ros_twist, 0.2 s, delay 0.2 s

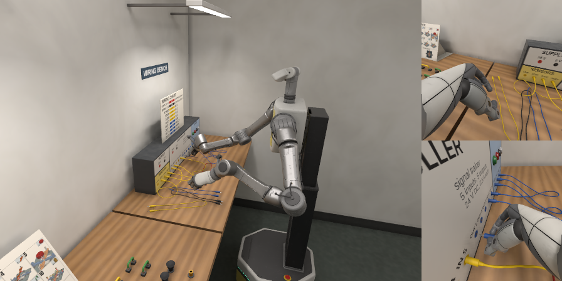R 748 -187 53, 58 16 -80, -4 -98 -22, 0, tips 18 39 122, 19 62 124, 7 49 68, -11 47 61. L 483 397 183, 35 -49 -80, -82 -58 0, 13, tips 16 -31 122, 18 -71 123, 6 -47 80, -11 -43 71. Base. Camera 106 1569 932, 24 -90 -37, -96 -26 2

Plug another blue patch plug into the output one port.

right_twist: {linear: {x: 0.013, y: 0.000, z: 0.001}, angular: {x: 0.00, y: 0.00, z: -0.04}}
right_gripper: {position: 0.000}
right_thumb: {thumb_x: 0.000, thumb_y: 0.000, thumb_z: 0.000}
right_index: {index_x: 0.000, index_y: 0.000, index_z: 0.000}
right_middle: {middle_x: 0.000, middle_y: 0.000, middle_z: 0.000}
right_ring: {ring_x: 0.000, ring_y: 0.000, ring_z: 0.000}
left_twist: {linear: {x: 0.000, y: 0.000, z: 0.000}, angular: {x: 0.00, y: 0.00, z: 0.00}}
left_gripper: {position: 0.012}
left_thumb: {thumb_x: 0.000, thumb_y: 0.000, thumb_z: 0.000}
left_index: {index_x: 0.000, index_y: 0.000, index_z: 0.000}
left_middle: {middle_x: 0.000, middle_y: 0.000, middle_z: 0.000}
left_ring: {ring_x: 0.000, ring_y: 0.000, ring_z: 0.000}
cmd_vel: {linear: {x: 0.000, y: 0.000}, angular: {z: 0.00}}
